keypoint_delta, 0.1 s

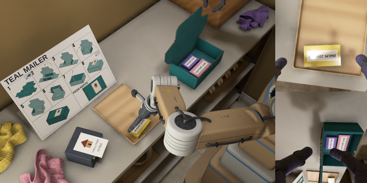R 340 924 1138, -25 94 -23, 74 4 -67, 29, tips 0 -23 146, 0 22 146. L 16 1060 628, -28 94 19, 57 0 82, 119, tips 0 68 146, 0 -68 146. Base. Camera 1150, 1 81 58, 100 -1 0

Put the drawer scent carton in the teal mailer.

R500500500497500503503500497t500500500i500500500 L500516501496499493505500505t500495500i500506501 B500500500
